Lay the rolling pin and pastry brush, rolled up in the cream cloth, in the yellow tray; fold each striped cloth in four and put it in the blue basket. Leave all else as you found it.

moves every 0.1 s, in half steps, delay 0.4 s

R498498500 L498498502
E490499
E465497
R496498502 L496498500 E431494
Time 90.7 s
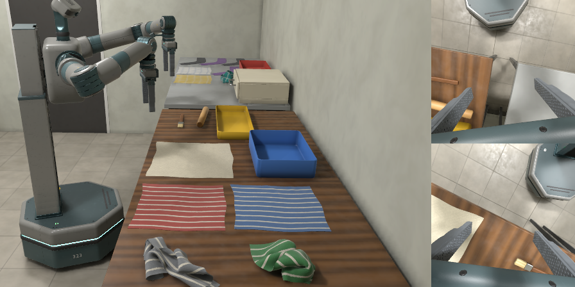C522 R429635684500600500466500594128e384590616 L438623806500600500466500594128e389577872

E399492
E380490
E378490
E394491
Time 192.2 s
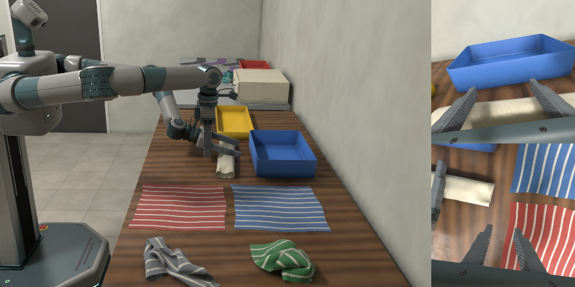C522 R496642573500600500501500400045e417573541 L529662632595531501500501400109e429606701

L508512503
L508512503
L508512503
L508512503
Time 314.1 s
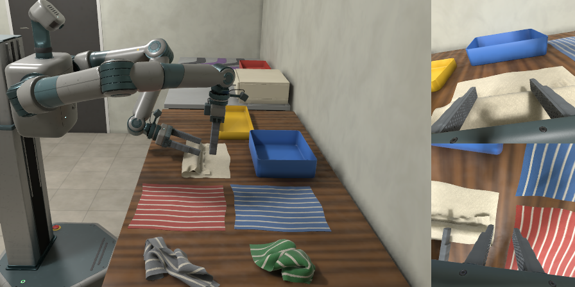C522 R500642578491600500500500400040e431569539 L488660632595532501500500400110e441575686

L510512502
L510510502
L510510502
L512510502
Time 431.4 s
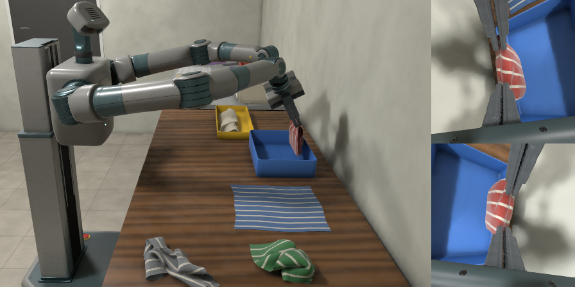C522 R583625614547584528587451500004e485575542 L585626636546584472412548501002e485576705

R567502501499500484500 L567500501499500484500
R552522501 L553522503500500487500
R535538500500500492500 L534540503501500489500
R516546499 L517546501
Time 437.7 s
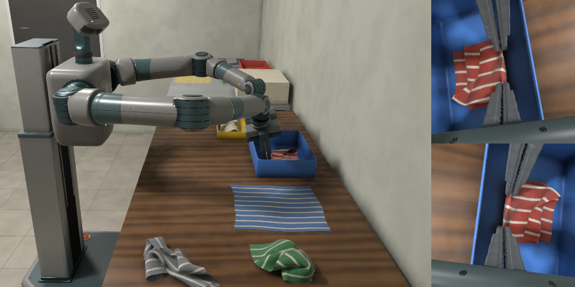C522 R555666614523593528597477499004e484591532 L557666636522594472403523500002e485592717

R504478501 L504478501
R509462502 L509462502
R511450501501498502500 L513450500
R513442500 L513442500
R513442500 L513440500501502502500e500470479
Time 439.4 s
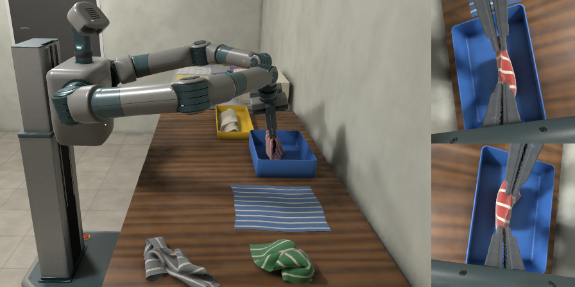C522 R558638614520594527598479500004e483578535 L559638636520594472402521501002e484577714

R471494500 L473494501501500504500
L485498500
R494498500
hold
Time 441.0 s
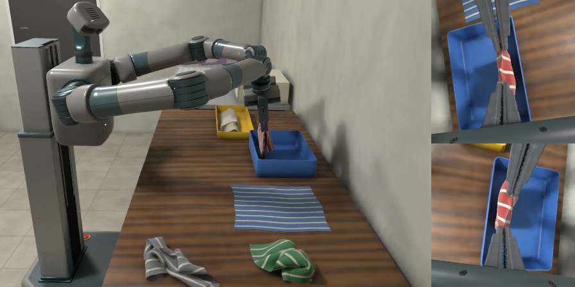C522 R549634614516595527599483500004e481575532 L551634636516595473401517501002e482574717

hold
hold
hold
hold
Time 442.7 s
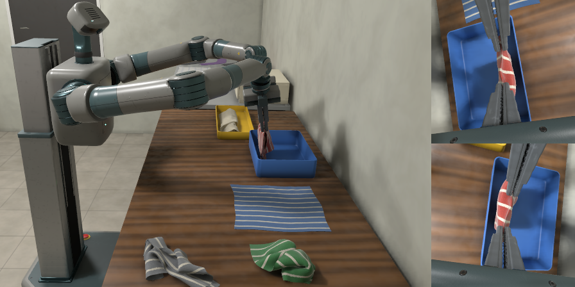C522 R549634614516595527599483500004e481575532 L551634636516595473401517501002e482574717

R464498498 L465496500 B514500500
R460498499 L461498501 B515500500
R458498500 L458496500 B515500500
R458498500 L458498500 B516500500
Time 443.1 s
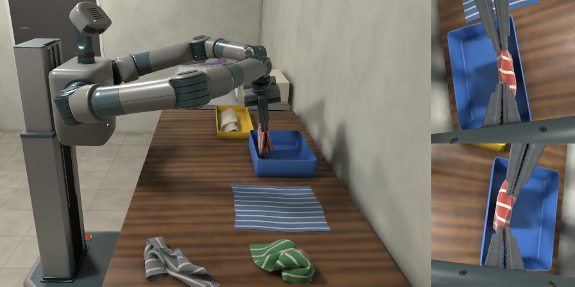C522 R550634614517595527599483500004e484573530 L552634636516595473401517501002e486573719

R460498499 L460498499e492492515 B515500500
R462496499 L462498499 B515500500
R464498498 L465498500 B513500500
R468496499 L469498501 B511500500
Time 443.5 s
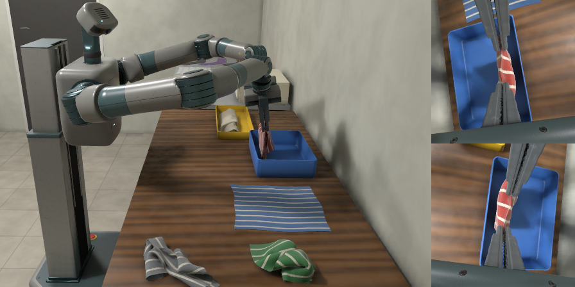C522 R550634614517595527599483500004e489572527 L552634636516595473401517501002e490572723

R475498499 L475498501 B508500500
R482498501 L481496499 B505500500
R487498500 L487496500
hold
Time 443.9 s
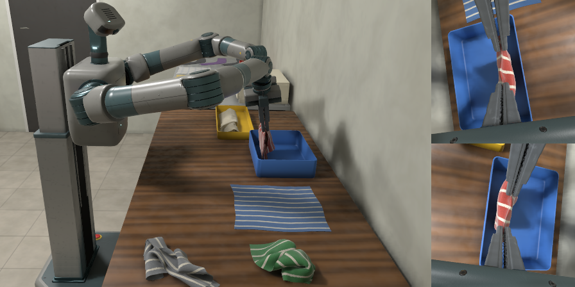C522 R550634614517595527599483500004e493572524 L552634636516595473401517501002e494570726

hold
hold
L498500501
hold
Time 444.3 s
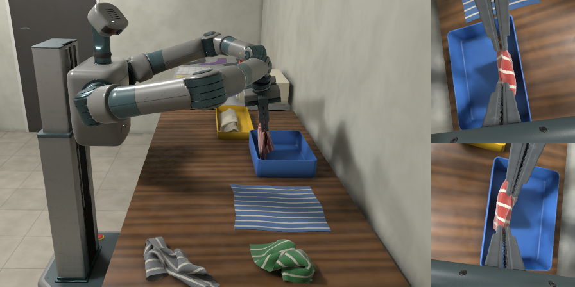C522 R549634614516595527599483500004e493571523 L551634636516595473401517501002e495570727

hold
hold
hold
hold
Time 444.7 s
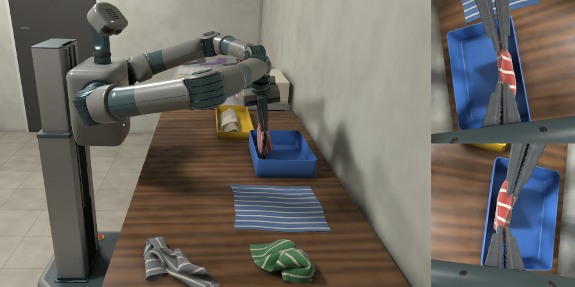C522 R549634614516595527599483500004e493572523 L551634636516595473401517501002e495570727

hold
R498508501501500502500 L498506501499500502500
R501516502500500506500 L499516502500500506500
R511526501501500510500 L509526502498500509500
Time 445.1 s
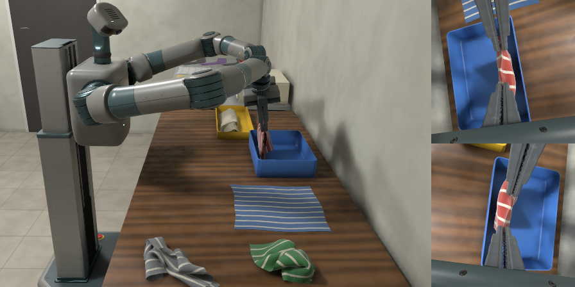C522 R549634614516595527599483500004e493572523 L551634636516595473401517501002e495570727

R521530502499500511500 L521530502501500510500
R532530501501500510500 L532532501500500508500
R538528501500500506500 L538528501500500508500
R541524498500500506500 L540524501
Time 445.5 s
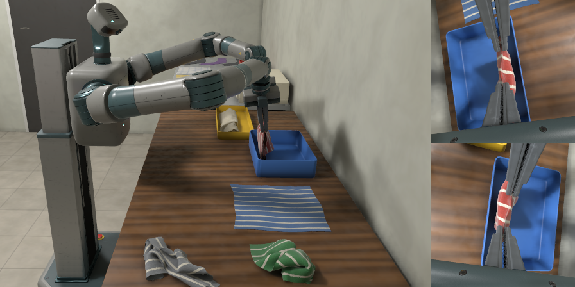C522 R549635614515595527599485500004e494573524 L551635636514595472401515501002e496572726

R542524500 L540524501499500504500
R540526501499500504500 L540524501501498504500
R540526501499500504500 L540528501501498504500
R538530501499500504500 L538530501501500504500
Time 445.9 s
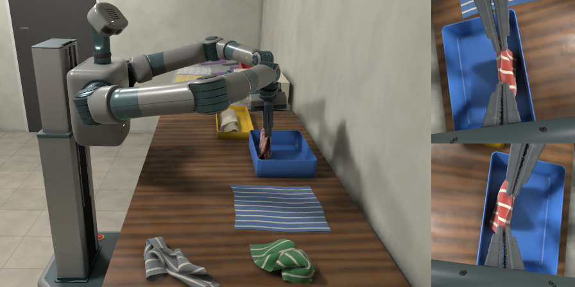C522 R555640614509596528600490500004e497577528 L557640636509596472400509501002e499577722

R537530500499502504500 L538532501499500504500
R535532500499502504500 L536532502499500504500
R535532500499500504500 L536532502499500504500
R535532500499500504500 L535532500501500504500
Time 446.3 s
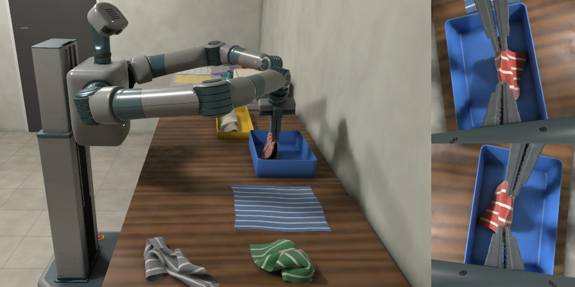C522 R562645614506596527600494500004e500581533 L564645636506596473400507500002e501581716

R534534501499500504500 L534534501502500506500
R534536501499500504500 L534534501
R534536501499500504500 L532536501500500506500
R531536499500500506500 L532536501
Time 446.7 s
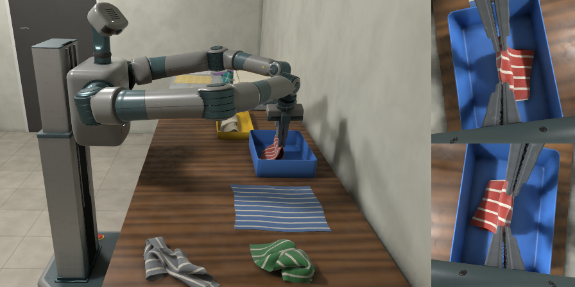C522 R568650614503596527600497500004e503586539 L570650636503596472400503500002e503586710

R532536501 L532536501500500506500
R531536499500500506500 L532536501
R532534501 L532534501502500506500
R527528500499500504500 L527530500
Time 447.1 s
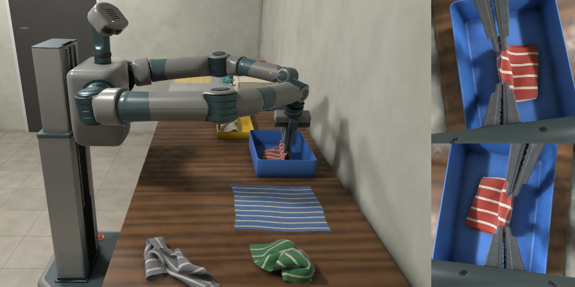C522 R574657614500596527600500500004e505590546 L576657636500596472400500501002e505591702

R521524500499500504500 L519524501501498504500
R510514499 L508514500
hold
hold
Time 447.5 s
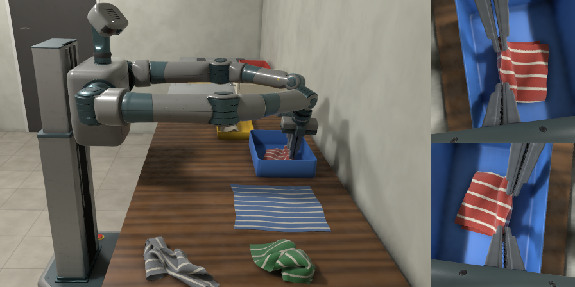C522 R580663614496596528600504500004e507595555 L582663636496596472400496501002e506596688

hold
L492498502
hold
hold
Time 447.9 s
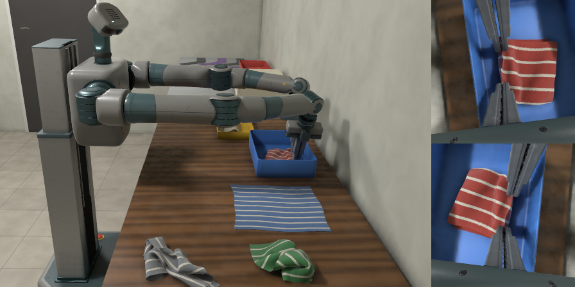C522 R582665614495596527600505500004e508597559 L585666636495596472400495500002e506598681

R496500499500500500510 L492500502500502500512
R496502499 L492502502
R498502501
R502500499 L496500501500500500500
R504498501 Le492512438
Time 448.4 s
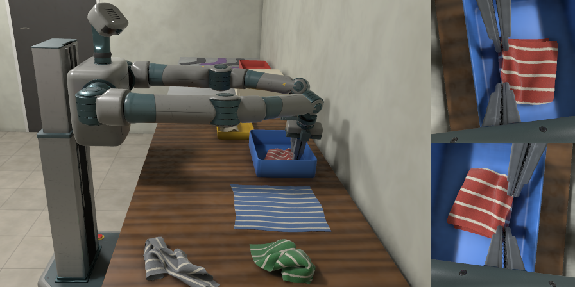C522 R582666614495596527600505500011e508597559 L585666636495596472400495500014e506599681

R504494501 L496494501e491510428
R504486501 L494488500
R504474501 L492476502
R500460500 L490462503
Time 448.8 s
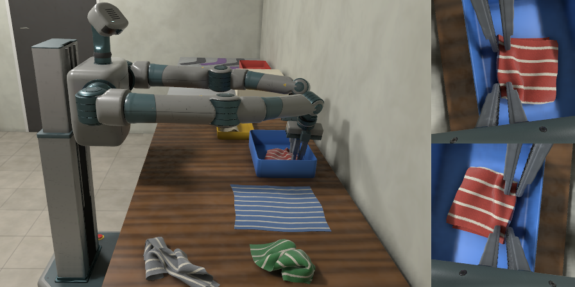C522 R583666614495596527600505500014e508598560 L586666636495596472400495501014e505599675

R494452502 L488452503
R492460500 L488460503
L488476501
hold
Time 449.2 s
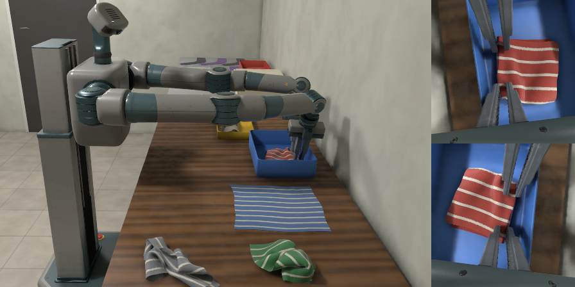C522 R584663614495596528600506500014e508596563 L586663636495596472400495500014e505598670

hold
R496498501
L488496503
R494492500499502498522 L490492503499500498522e504498528
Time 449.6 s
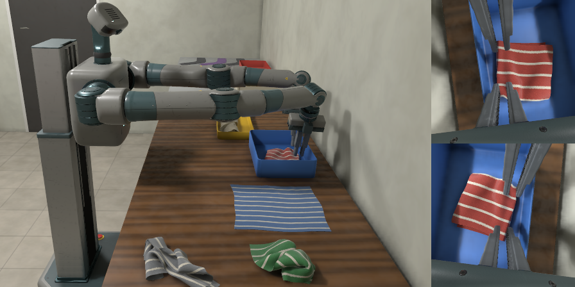C522 R584658614495596527600505500014e508594562 L586658636495596472400495500014e505596670

R491486498501502496500 L487486506
R489480497 L484480509501498496500
R486474496500500494500 L478472511500498494500
R481460493500502492500 L472458512499498490500
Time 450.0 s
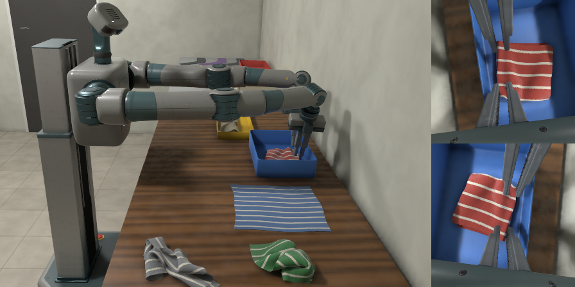C522 R584658614495596527600505500014e508593562 L586658635495596472400495500025e505596670

R475444486500502487500 L467444514499500488500
R463434480500502487500 L457432517499500488500
R455430475500502487500e477454419 L447432518499498488500
R446436472501502489500e472452419 L439436518499498490500
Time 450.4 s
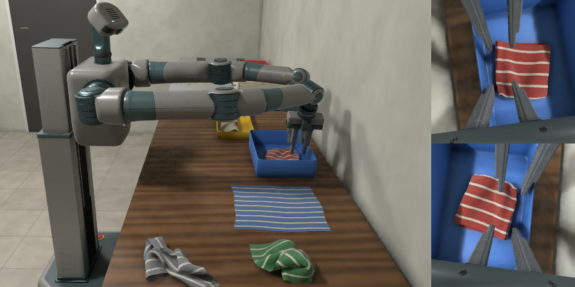C522 R583655613498596527600502499036e507590555 L584655637499596473400498499036e506591689

R444442471502502491500e471460423 L435442519498498492500
R444452472 L439452518e474460568
R453462474501500498500 L446460516499500496500e480468552
R468476482499500498500 L464476511
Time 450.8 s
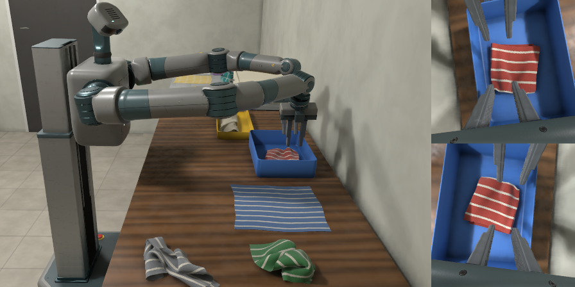C522 R576644610506596527600494498036e503582541 L577644640506596473400506498036e503583709

hold
R493494498 L492494502
hold
hold
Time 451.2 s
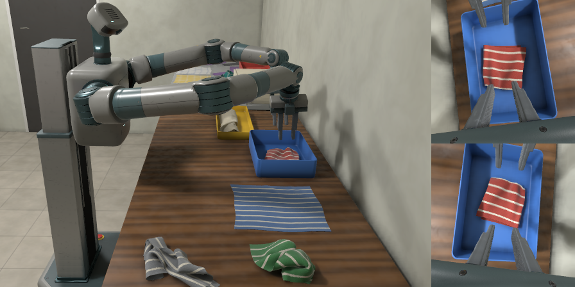C522 R568638605509596528600491497036e498578530 L568637643509596473400509498036e499576720

hold
hold
hold
B500496500
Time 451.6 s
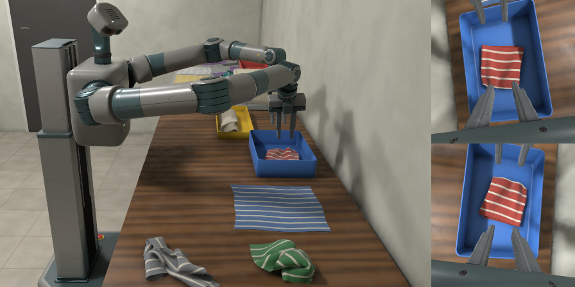C522 R568637605509596527600491497036e498577529 L567637643509596473400509498036e499576720

B500487500
B500474500
B499462500
L497498490 B499452500
B499444500
B499437500
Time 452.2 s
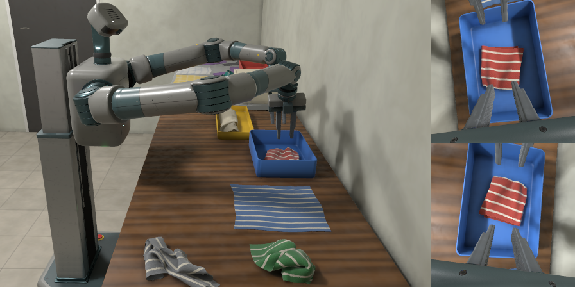C522 R568637603509596527600491497036e498577525 L567637641509596472400509498036e499576715

B499433500
B499431499
B499431499
B499432500
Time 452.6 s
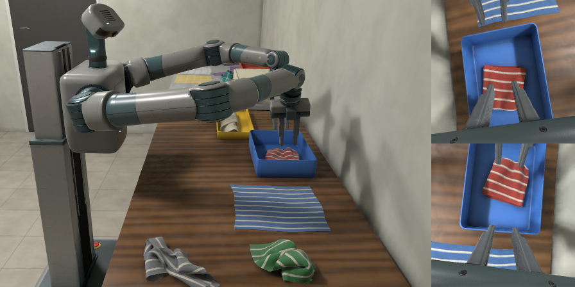C522 R568637582509596527600491497036e498577502 L567637619509596472400509498036e499576693

B499436500
B499442500
R497498503 B499450499
B500460500
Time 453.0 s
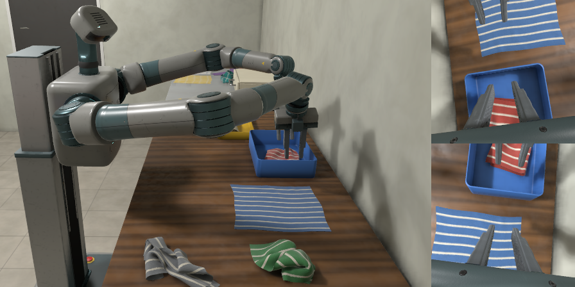C522 R568637553509596527600491497036e498577474 L567637590509596473400509498036e499576665

B500471500
B500482500
hold
hold
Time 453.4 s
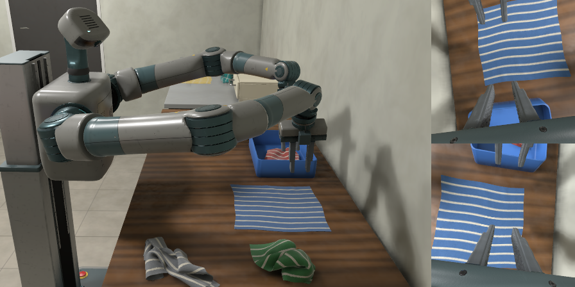C522 R568637529509596528600491497036e498577453 L567637567509596473400509498036e499576643

hold
hold
hold
hold
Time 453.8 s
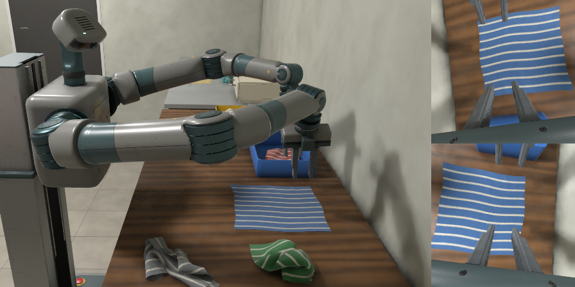C522 R568637523509596528600491497036e498577448 L567637561509596473400509498036e499576639

hold
hold
R501500502500508500500 L486502502501492502500
R506504500499516502500 L473504502502484506500
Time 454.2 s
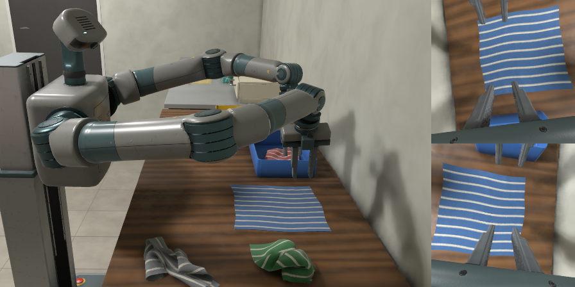C522 R568637523509596527600491497036e498577448 L567637561509596472400509498036e499576639

R512508499499528504500 L457510502502472508500
R516512497500538506500 L447512503503464512500
R518514499500542506500 L441514505504460513500
R518516499498544507500 L437514504504458513500
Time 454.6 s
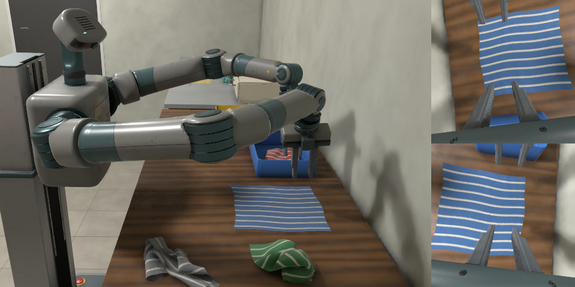C522 R568637523510596527599491495036e498577448 L567637561509596473400508496036e499576639

R520514498498544507500 L436516502504456513500
R520514498498546507500 L436516502502456514500
R518514499498546507500 L437516504502456514500
R518516499497546505500 L436516502502458514500
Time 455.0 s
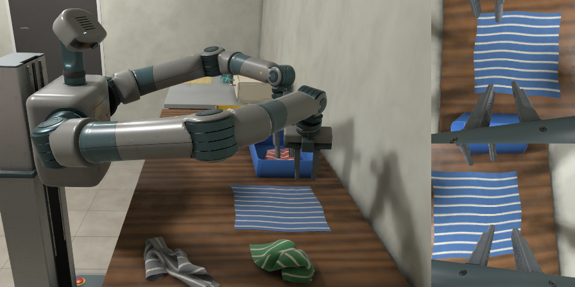C522 R571640523511596525597495475036e499577451 L559639562508597476403502477036e497573643

R519516501499544504500 L439516497504458513500
R518516505499544504500 L443516490506456513500e497480490
R517518510499544504500 L448518480505456511500
R515520514499544504500 L454520470507456510500
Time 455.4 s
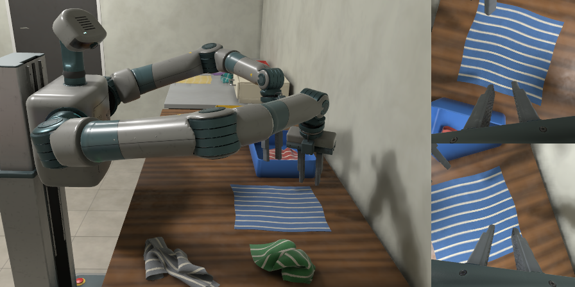C522 R575642523513597520587499451036e500577455 L548642562506598480412496453036e495571646

R514522519499544502500 L458522462507456508500
R513522523499544502500 L462522457507456508500
R515520523498544501500 L464522456506456507500
R514520525499544502500 L464520454506456507500
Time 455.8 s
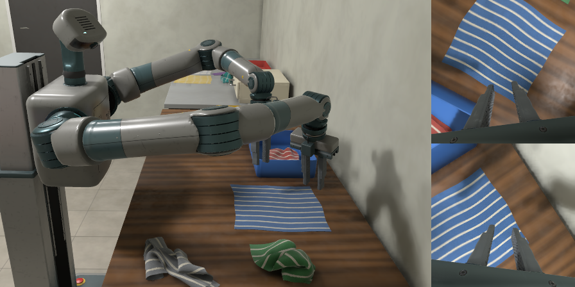C522 R578645524515598516572501430036e502577459 L539645560504599484427492433036e495567644

R514522525499544502500 L462522457508456506500
R514522525499544502500 L462522455508456506500
R513524523498544501500e511508559 L464524454508456506500
R513526523498544501500 L466528454508456506500
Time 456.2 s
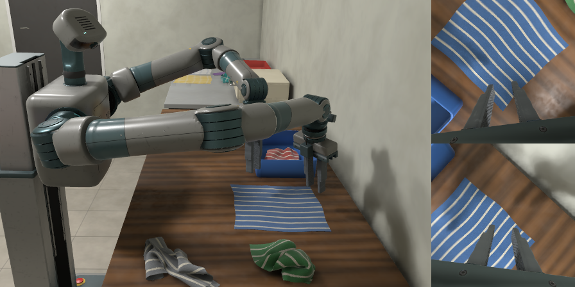C522 R581649527516598511552501415036e504578466 L533649554503599489446492416036e497565636

R512534526498544501500 L469536451508454506500
R510544526498544501500 L473544452507456504500e514506425
R507550523498538501500 L481548456507462504500
R504546520498530501500 L487544464507470502500
